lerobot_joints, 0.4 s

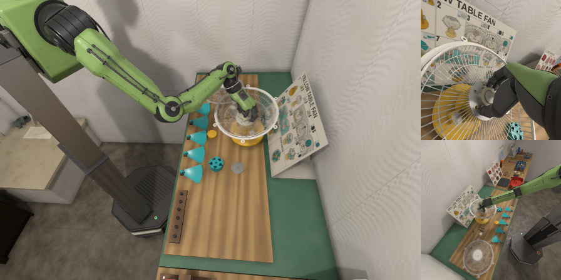R joints 12 38 82 -94 88, 450 -525 177, 3 0 -100, -10 -99 0, 47, tips 18 11 124, 26 70 126, 7 77 125, -11 43 56. Torso joints 929. Base. Camera -153 -857 887, 44 42 -79, 62 -78 -7
{"j1.pos": 12.2, "j2.pos": 37.9, "j3.pos": 82.0, "j4.pos": -93.8, "j5.pos": 88.2, "grip.pos": 49, "thumb_x.pos": 18.0, "thumb_y.pos": 11.3, "thumb_z.pos": 124.5, "index_x.pos": 26.2, "index_y.pos": 70.2, "index_z.pos": 125.5, "middle_x.pos": 7.0, "middle_y.pos": 77.2, "middle_z.pos": 125.4, "ring_x.pos": -10.7, "ring_y.pos": 43.1, "ring_z.pos": 56.0, "t1.pos": 929.2, "forward.pos": 0.0, "left.pos": 0.0, "turn_left.pos": 0.0}

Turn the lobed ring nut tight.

{"j1.pos": 11.3, "j2.pos": 37.8, "j3.pos": 80.5, "j4.pos": -93.5, "j5.pos": 88.9, "grip.pos": 34, "thumb_x.pos": 18.2, "thumb_y.pos": 50.3, "thumb_z.pos": 114.5, "index_x.pos": 22.1, "index_y.pos": 51.2, "index_z.pos": 119.5, "middle_x.pos": 5.8, "middle_y.pos": 58.1, "middle_z.pos": 119.1, "ring_x.pos": -10.8, "ring_y.pos": 43.2, "ring_z.pos": 56.0, "t1.pos": 928.6, "forward.pos": 0.0, "left.pos": 0.0, "turn_left.pos": 0.0}
